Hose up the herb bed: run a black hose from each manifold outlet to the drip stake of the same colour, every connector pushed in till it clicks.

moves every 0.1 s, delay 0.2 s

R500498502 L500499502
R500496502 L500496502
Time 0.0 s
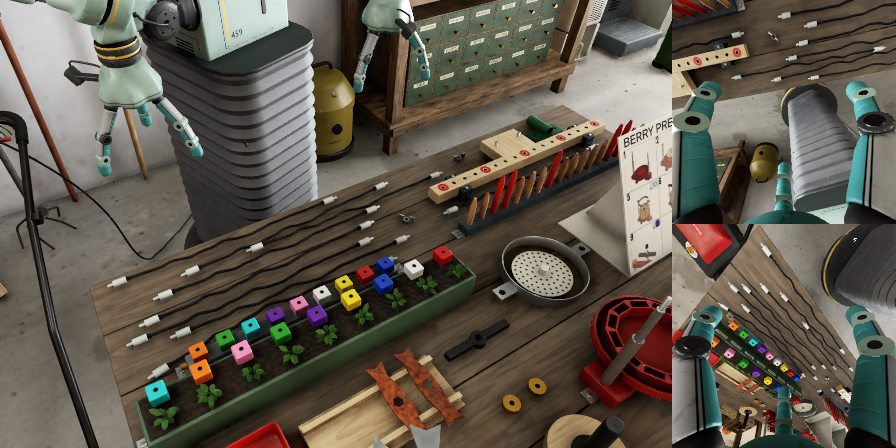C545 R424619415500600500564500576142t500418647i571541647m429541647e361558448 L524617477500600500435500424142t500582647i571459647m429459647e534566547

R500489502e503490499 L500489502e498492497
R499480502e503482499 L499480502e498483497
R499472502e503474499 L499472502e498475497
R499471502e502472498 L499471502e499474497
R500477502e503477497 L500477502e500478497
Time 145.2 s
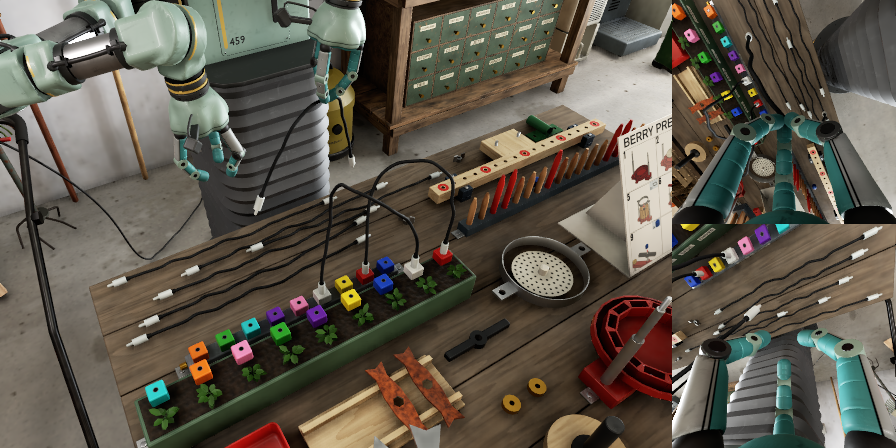C545 R452630415508600505408506538037t500474646i523513647m477514646e377586410 L496609441482598489442499581000t500509648i505496648m495498646e558562494

R532517502496496503500
R518516503
R507511503
hold
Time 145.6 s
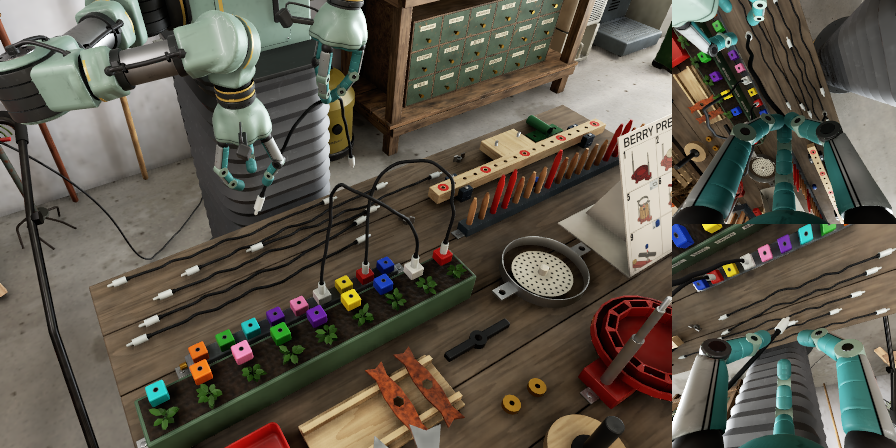C545 R466635415503600501405503532037t500474646i523513647m477514646e395586407 L497609441482598489442498581000t500509648i505496648m495498646e558562494

hold
hold
hold
R501505501
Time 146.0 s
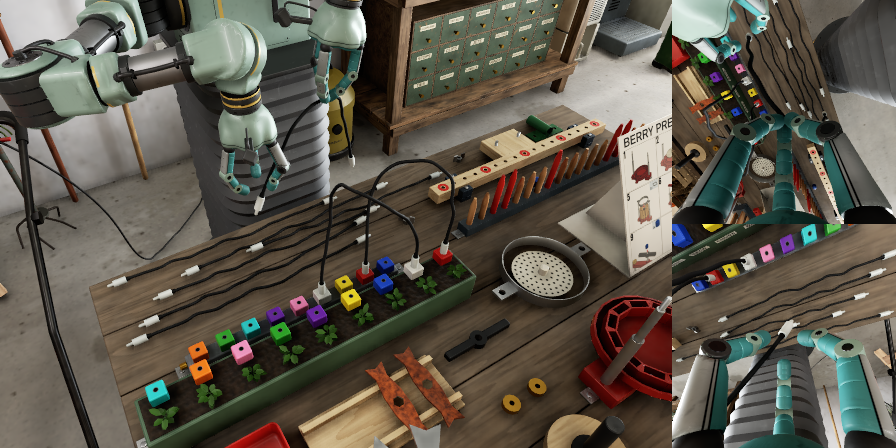C545 R467637415503600500405503532037t500474646i523513647m477514646e395588406 L497609441482598489442498581000t500509648i505496648m495498646e558562494

R501511501500500499500
R501520501
R501525502
R500524502
R501519502
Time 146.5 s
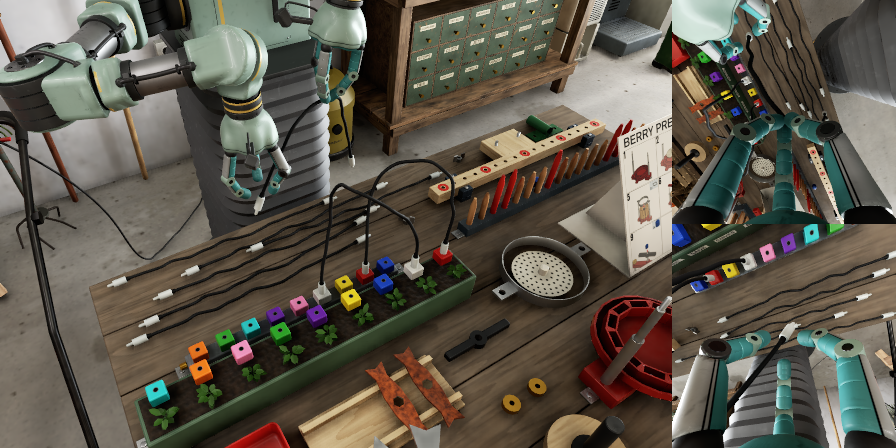C545 R467640415504600500405504532037t500474646i523513647m477514646e395590406 L497609441482598489442498581000t500509648i505496648m495498646e558562494

R500511502
hold
R500501501
Rt500504500i496498500m503498500
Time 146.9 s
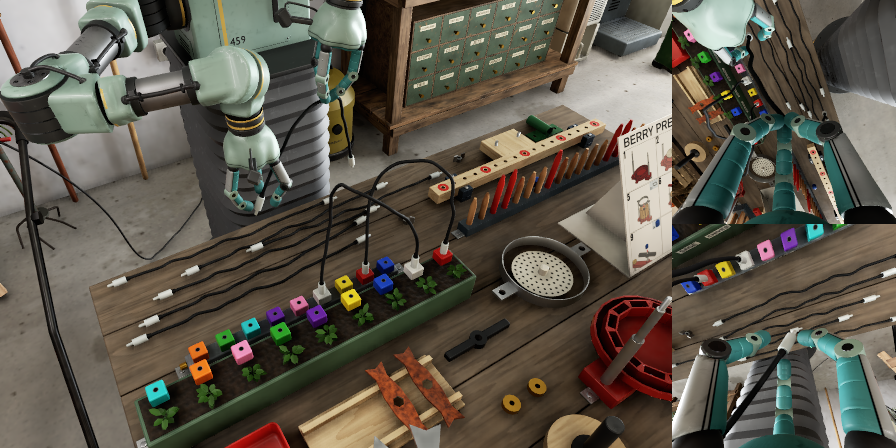C545 R467647415504600500405504532037t500474646i523513647m477514646e395594406 L497609441482598489442498581000t500509648i505496648m495498646e558562494

Rt500511500i490494500m510494500
hold
Rt500507497i490494496m510494496
Rt500502500i497499500m502498500
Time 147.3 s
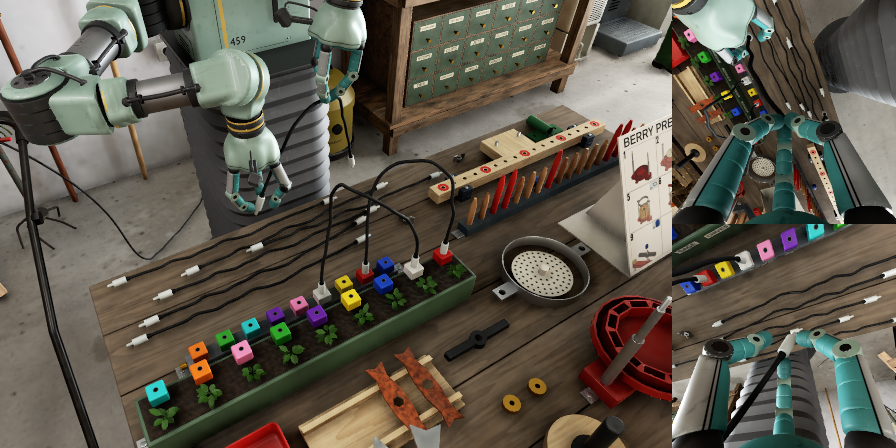C545 R467648415504600500405504532029t500478646i520511647m480512647e395594406 L497609441482598489442498581000t500509648i505496648m495498646e558562494

Rt500507498i491495496m508495496
Rt500517492i480489487m520489487
Rt500525484i470482475m530482475
Rt500524484i471483475m530482475
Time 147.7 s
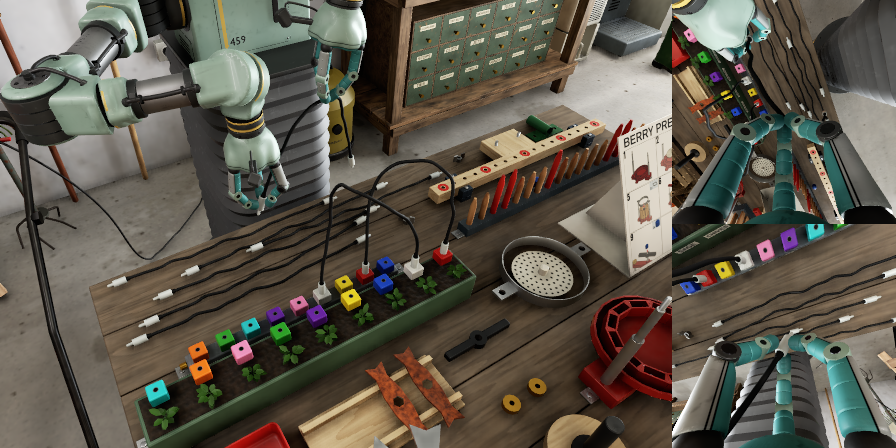C545 R467648415504600500405504532011t500486646i511506645m488507645e395594406 L497609441482598489442498581000t500509648i505496648m495498646e558562494

Rt500525483i470483473m530481473
Ri470483473m531481473
Rt500525483
hold
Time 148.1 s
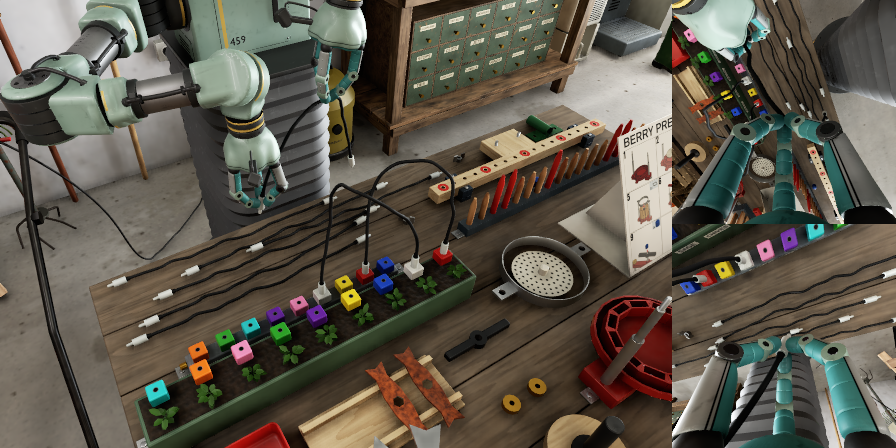C545 R467648415504600500405504532007t500488645i509506644m490507644e395594406 L497609441482598489442498581000t500509648i505495648m495498646e558562494

hold
R502500495501502498500 L498500495500497502500t500470480
R504501487503505496500 L496502488500493505500
R506503475505508493500 L493505477500488508500
R508504465506511490500 L491508468500483511500
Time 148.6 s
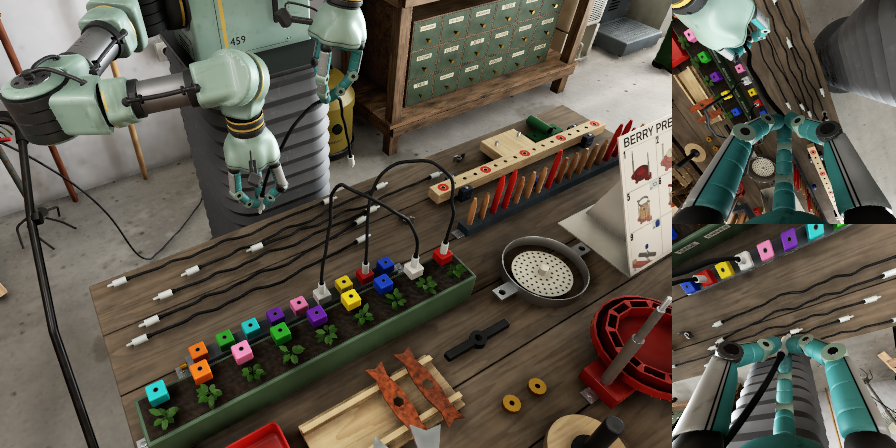C545 R467648415504600500405504532007t500488644i509506644m490507644e395594406 L497609440482598489441498581000t500509648i505495648m495497646e558562494

R509505458507513489500 L490509463500481513500
R510506456508514488500 L489510461500479514500
R511506456508513488500m530480473 L490510462500479514500
R514505457507513488500 L493510465500478514500
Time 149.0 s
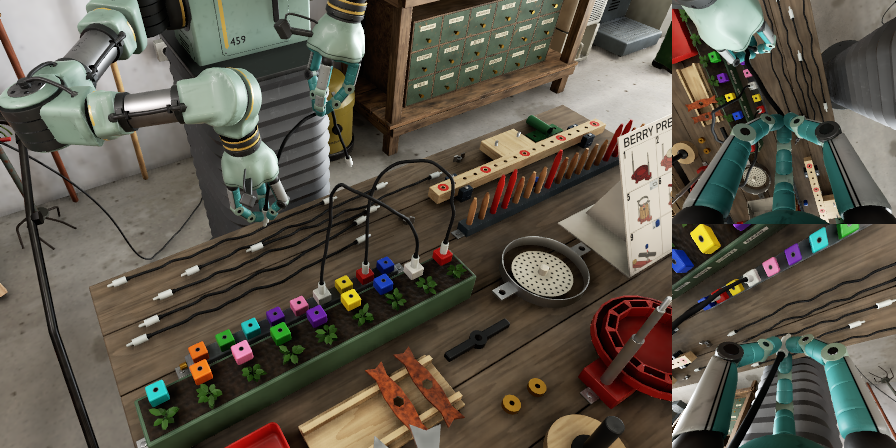C545 R470649403515599506411511544007t500488644i509506644m490507644e391600407 L494612430473595485429490569000t500508648i505495648m495497646e556569489

R522503460505510491500 L501510474501479512500
R533501463503507494500 L511510484503479510500
R543500466 L521511495505480508500
R550499469 L527511502506480507500
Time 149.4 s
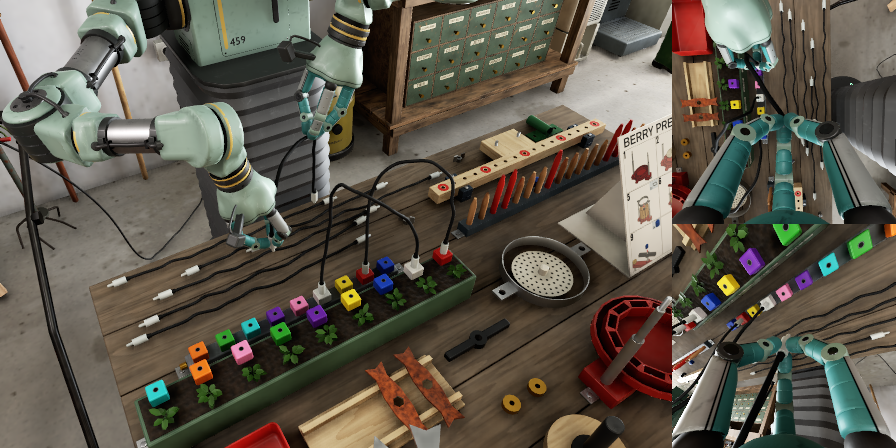C545 R475651390527595512419516556007t500488644i509506644m490507644e395603407 L491615419464591479417478551000t500508647i505495648m495497646e556577486

R552500477 L530511507507481506500
R553501488 L530511508507481506500
R553503502 L529511508508481506500
R554504514m530479473 L529511507508481506500
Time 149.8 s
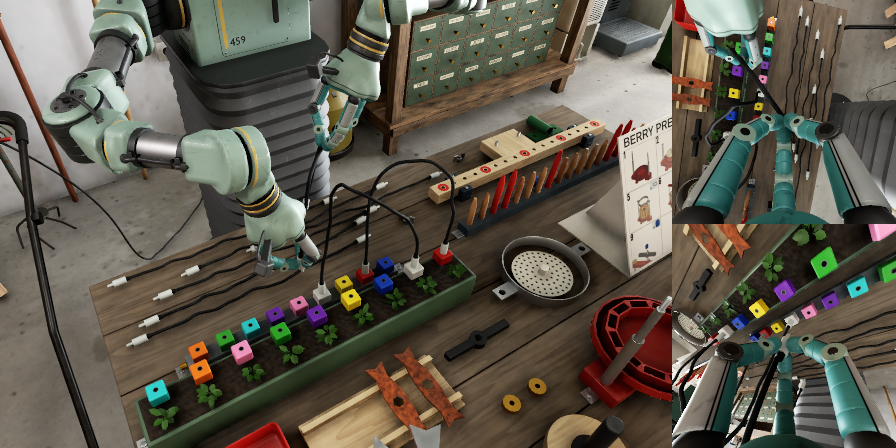C545 R491652380529595512420517557007t500488644i509505644m490507644e414601407 L499619418461589477410469531000t500508647i505495648m495497646e561581490

R555506522 L529511507508481506500
R555506525 L530511507508481506500
R552509525 L530511507508481505500
R546512523 L529510507507482505500
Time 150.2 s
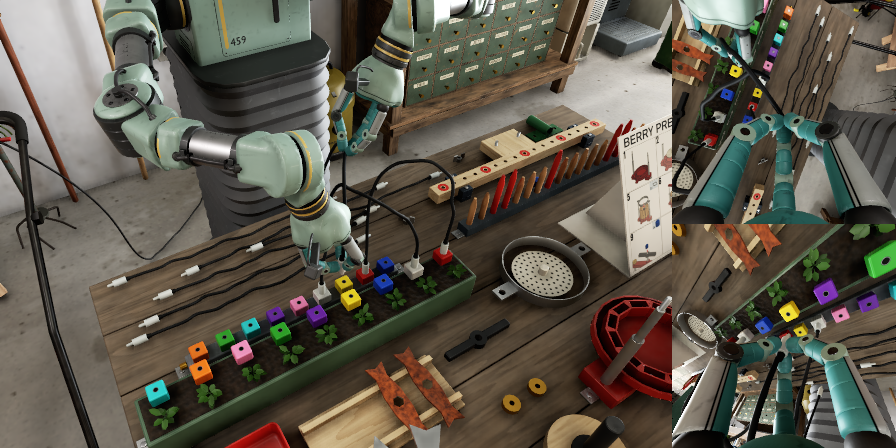C545 R505653382529595512420517557007t500488644i509505644m490507644e426601410 L507623420461589477408462512000t500508647i505495648m495497646e565584494

R532517517 L524509506506485504500
R518521511 L518506505505488504500
R507521505t500526483i469482472m531481473 L510503503
R501518502500500499500 L504501502502496501500
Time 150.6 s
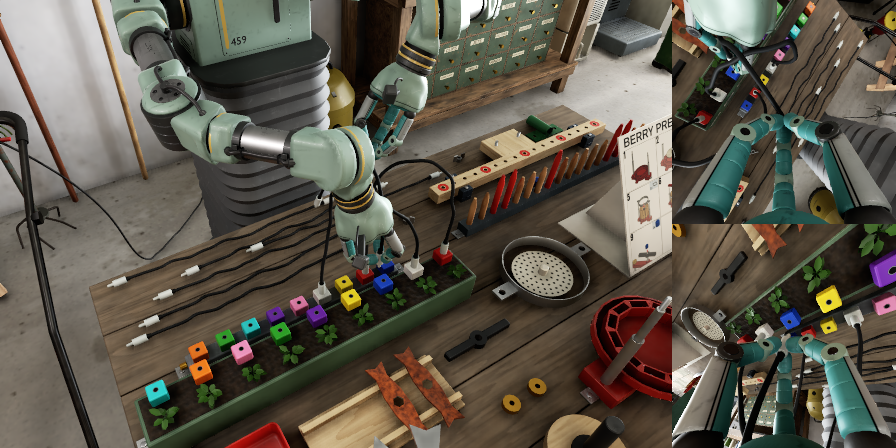C545 R522658390529595512420517557007t500488644i509505644m490507644e442604416 L518627422460588476411456489000t500508647i505495648m495497646e570588500

R499512501
R498507502
hold
hold
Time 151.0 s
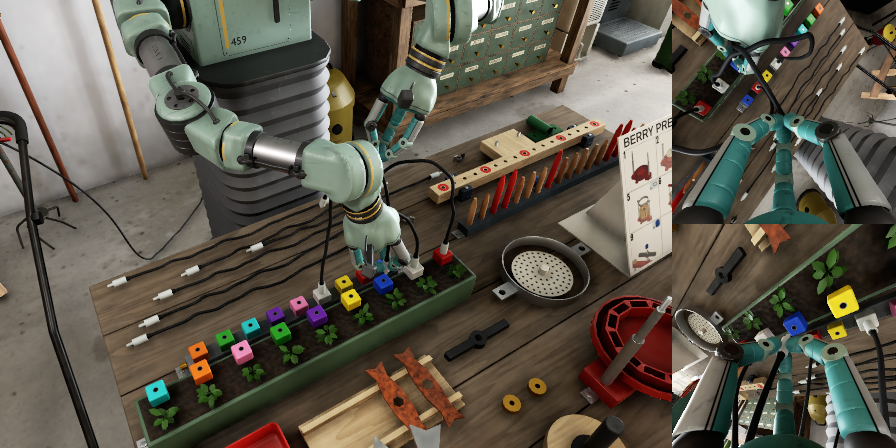C545 R523664390529595512420518557007t500488644i509505644m490507644e443607417 L520627422460588476412455483000t500508647i505495648m495497646e570588501

hold
hold
hold
R497498501 L498498500
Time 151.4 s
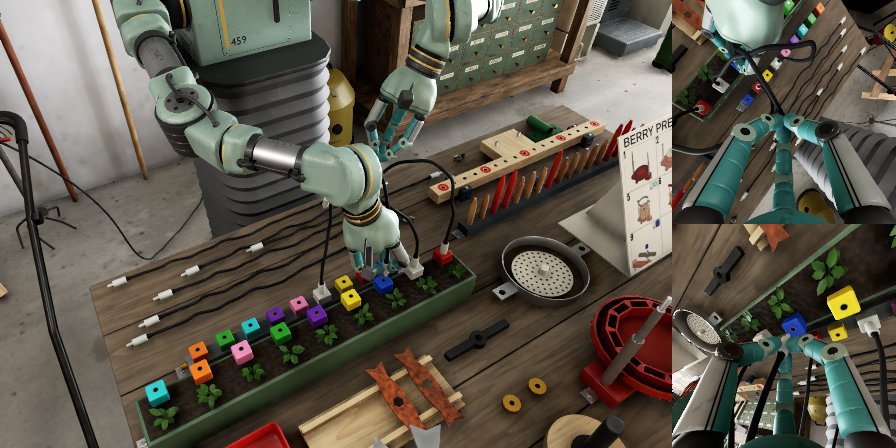C545 R523664390529595512420518557007t500488644i509505644m490507644e443607417 L520627422460588476412455483000t500508647i505495648m495497646e570588501

R496498502 L497498500
hold
R497498502 L497498500
hold
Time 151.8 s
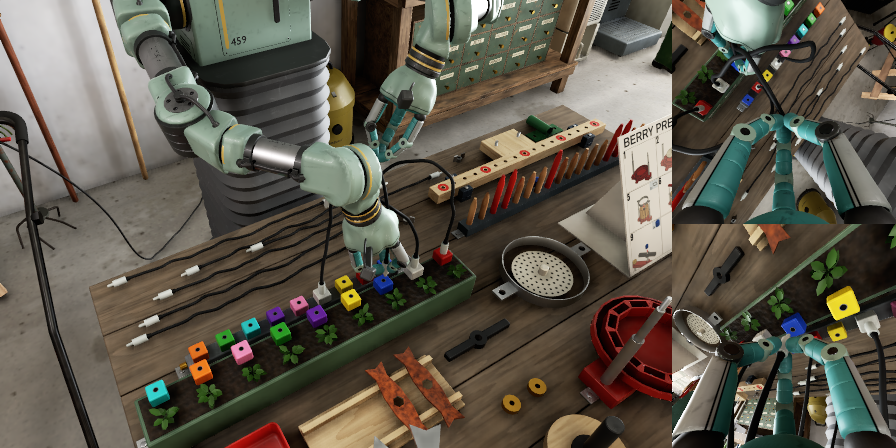C545 R523664390529595512420518557007t500488644i509505644m490507644e442607416 L519627422460588476412455483000t500508647i505495648m495497646e570588501

hold
L499499501
hold
R499499502500500501500
R499501501500500502500
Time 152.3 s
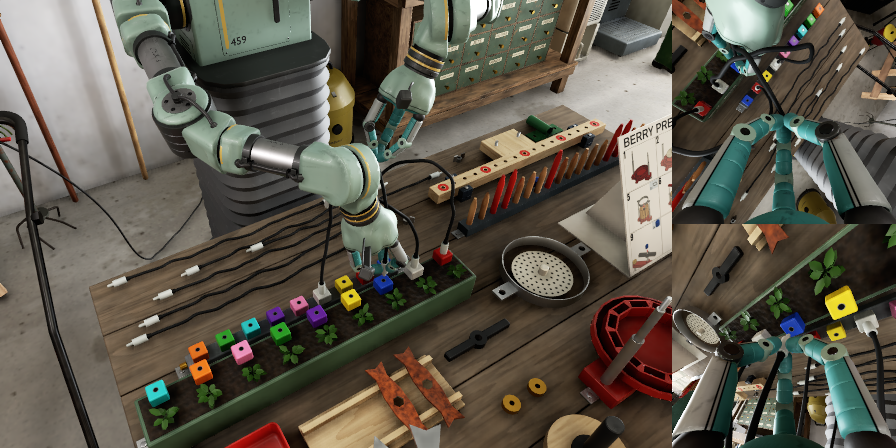C545 R522664390529595512420518557007t500488644i509505644m490507644e442607416 L519627422460588476412455483000t500508647i505495648m495497646e570588500

R499504501
R499507501500500502500
R499509502
R498510502
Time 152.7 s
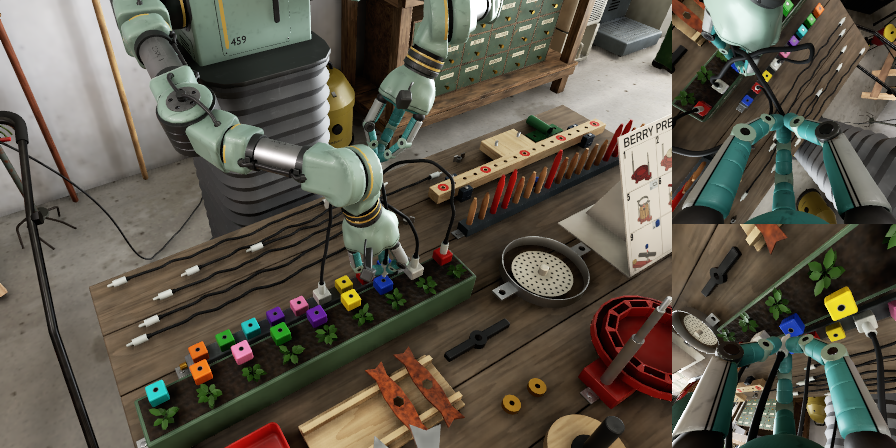C545 R523666390528595512420516557007t500488644i509505644m490507644e444607417 L519627422460588476412455483000t500508647i505495648m495497646e570588500

R498508502
R498506502
hold
R499503502
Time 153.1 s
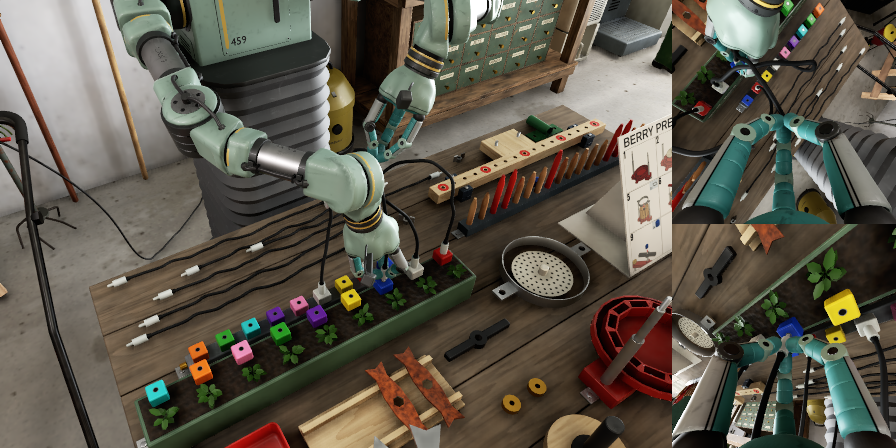C545 R523668390527596512420516557007t500488644i509505644m490507644e444608418 L519627422460588476412455483000t500508647i505495648m495497646e570588500

hold
hold
hold
L499503501
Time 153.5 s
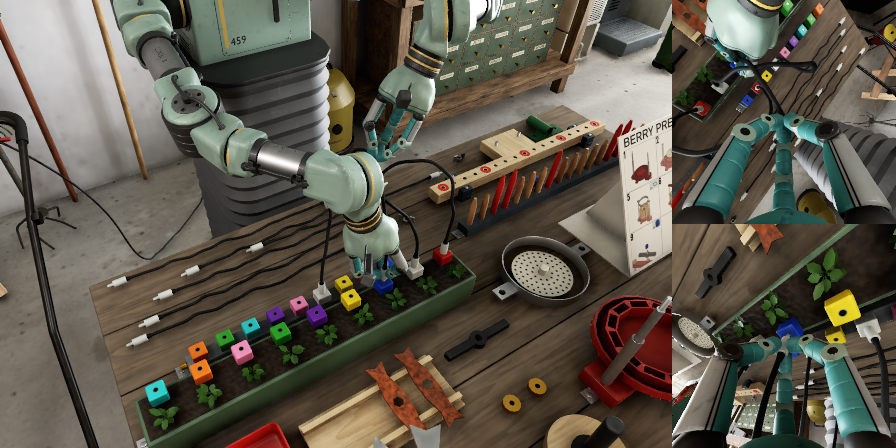C545 R523669390527596512420516557007t500488644i509505644m490507644e445608418 L519627422460588476412456483000t500508647i505495648m495497646e570588500

R498503502 L499507501
R498505502 L499508501
R498507502 L499507500
R499510502 L499504500
R498512503
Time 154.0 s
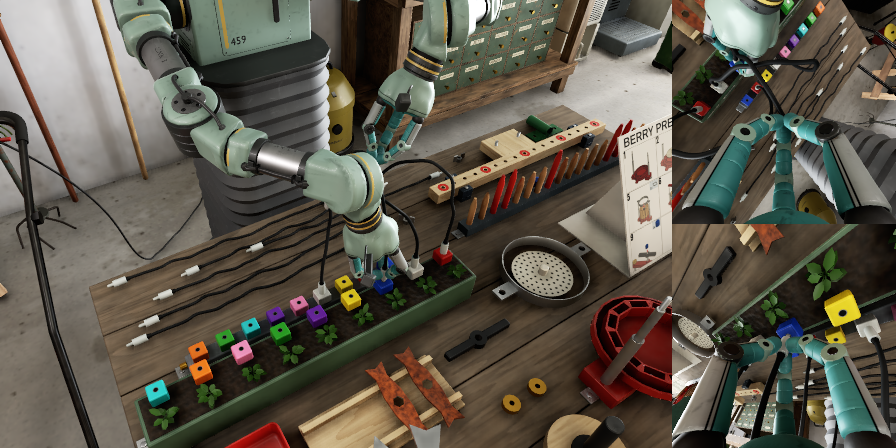C545 R523669390527596512420516557007t500488644i509505644m490507644e445609418 L519629422460588476412456483000t500508647i505495648m495497646e570589500

R499515503
R498516504
R498517504500500501500
R499518504
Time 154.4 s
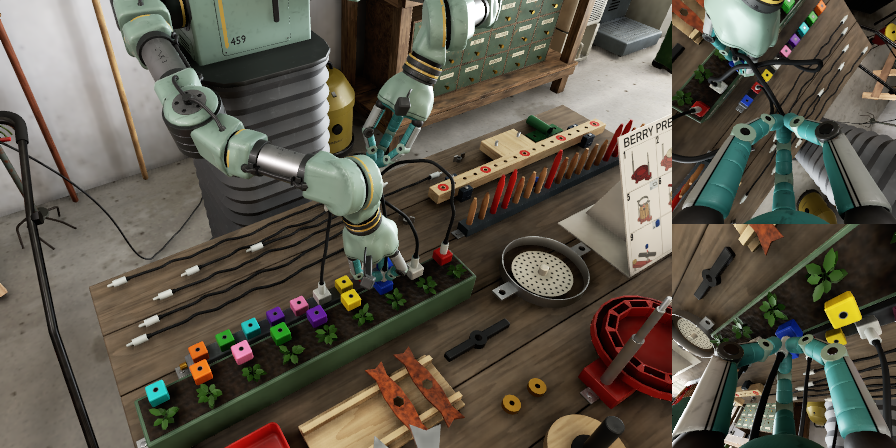C545 R522670390528595511420516557007t500488644i509505644m489507644e445609418 L519630422460588476412456483000t500508647i505495648m495497646e570590500

hold
hold
hold
hold
